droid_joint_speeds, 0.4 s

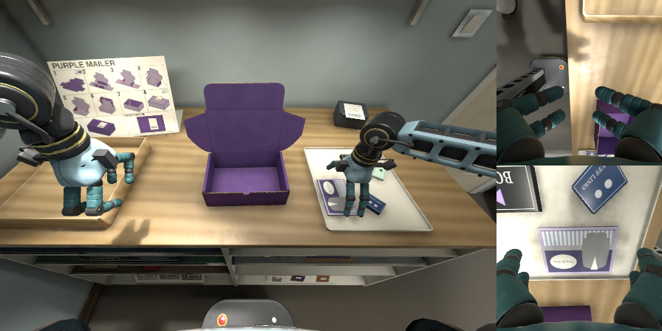R joints 113 64 -122 112 -85 76 44, 438 -289 49, -1 -1 -100, -100 1 1, 112, tips 19 -83 120, 19 84 120, -19 83 121, -19 -83 120. L joints 96 79 -72 133 -72 106 57, 329 269 192, 0 -1 -100, 100 0 0, 36, tips 19 26 111, 19 -26 111, -19 -26 111, -19 26 111. Torso joints 653. Base. Head 0 49. Camera 131 0 510, 66 0 -75, 0 -100 0

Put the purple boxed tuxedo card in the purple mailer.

[-0.13, -0.06, -0.10, -0.05, -0.10, -0.19, 0.03, 0.00, 0.000, 0.000, 0.000, 0.000, 0.000, 0.000, 0.000, 0.000, 0.000, 0.000, 0.000, 0.000, -0.01, 0.01, 0.00, 0.01, -0.01, -0.01, 0.00, 0.67, 0.000, 0.000, 0.000, 0.000, 0.000, 0.000, 0.000, 0.000, 0.000, 0.000, 0.000, 0.000, 0.003, 0.000, 0.000, 0.000, 0.00, 0.00]
